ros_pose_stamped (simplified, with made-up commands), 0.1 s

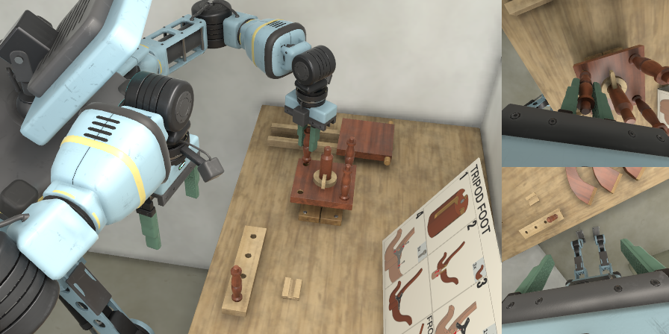R 363 -39 359, 0 0 -100, 0 -100 0, 110. L 408 478 143, -1 0 -100, 95 -30 -1, 20. Base. Camera 745 -603 1018, -31 70 -64, 91 40 0
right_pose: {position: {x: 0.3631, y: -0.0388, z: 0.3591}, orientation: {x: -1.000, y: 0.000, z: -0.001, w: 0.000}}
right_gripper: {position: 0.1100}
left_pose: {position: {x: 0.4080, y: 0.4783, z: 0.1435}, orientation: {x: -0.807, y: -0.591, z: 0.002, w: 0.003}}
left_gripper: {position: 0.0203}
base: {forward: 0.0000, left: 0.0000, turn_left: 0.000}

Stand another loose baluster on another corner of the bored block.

right_pose: {position: {x: 0.3633, y: -0.0388, z: 0.3591}, orientation: {x: -1.000, y: 0.000, z: -0.001, w: 0.000}}
left_pose: {position: {x: 0.4071, y: 0.4778, z: 0.1320}, orientation: {x: -0.807, y: -0.591, z: 0.001, w: 0.003}}
left_gripper: {position: 0.0008}
